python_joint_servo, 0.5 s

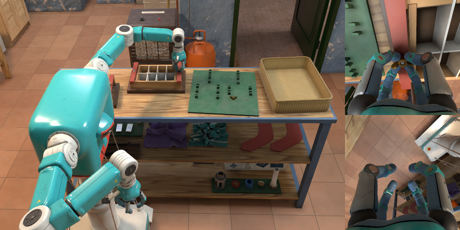R joints 22 97 1 129 109 -101 -43, 298 -402 212, 0 0 -100, 0 100 0, 34, tips 0 -24 123, 24 0 123, 0 24 123, -24 0 123. L joints 47 90 -50 76 -83 84 -142, 425 615 102, 0 0 -100, -77 -64 0, 15, tips 0 14 123, 14 0 123, 0 -14 123, -14 0 123. Torso joints 415. Base. Camera 516 -1108 1240, -6 75 -65, 100 5 -4
right.servo_j([0.389, 1.691, 0.015, 2.258, 1.902, -1.756, -0.754])
right.gripper.move(0.034)
right.move_thumb(0.000, -0.024, 0.123)
right.move_index(0.024, 0.000, 0.123)
right.move_middle(0.000, 0.024, 0.123)
right.move_ring(-0.024, 0.000, 0.123)
left.servo_j([0.824, 1.573, -0.869, 1.327, -1.454, 1.474, -2.483])
left.gripper.move(0.015)
left.move_thumb(0.000, 0.014, 0.123)
left.move_index(0.014, 0.000, 0.123)
left.move_middle(0.000, -0.014, 0.123)
left.move_ring(-0.014, 0.000, 0.123)
torso.move(0.415)
base.move(0.000, 0.000, 0.000)

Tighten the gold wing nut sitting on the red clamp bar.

right.gripper.move(0.035)
right.move_ring(-0.025, 0.000, 0.123)
left.servo_j([0.876, 1.591, -0.858, 1.319, -1.443, 1.545, -1.842])
left.gripper.move(0.016)
left.move_thumb(0.000, 0.015, 0.123)
left.move_index(0.015, 0.000, 0.123)
left.move_middle(0.000, -0.015, 0.123)
left.move_ring(-0.015, 0.000, 0.123)
